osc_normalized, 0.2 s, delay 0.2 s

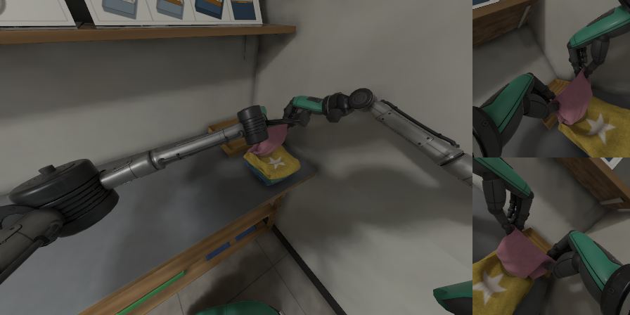R 623 -274 990, 34 26 -90, 72 55 43, 3, tips 14 34 124, 21 52 126, 2 52 128, -13 47 122, -28 49 109. L 584 -169 987, 38 -25 -89, -90 12 -42, 2, tips 17 -36 125, 21 -55 127, 1 -51 127, -13 -47 122, -27 -48 109. Base. Head -9 34. Camera 152 -13 1281, 72 -12 -68, -15 -99 2

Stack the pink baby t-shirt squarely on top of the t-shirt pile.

[-0.081, -0.039, -0.060, 0.000, 0.012, -0.017, 1.00, 0.000, 0.000, 0.000, 0.000, 0.000, 0.000, 0.000, 0.000, 0.000, 0.000, 0.000, 0.000, 0.000, 0.000, 0.000, -0.086, -0.035, -0.058, 0.000, 0.000, 0.000, 0.99, 0.000, 0.000, 0.000, 0.000, 0.000, 0.000, 0.000, 0.000, 0.000, 0.000, 0.000, 0.000, 0.000, 0.000, 0.000, 0.000, 0.000, 0.000, 0.000, 0.000]
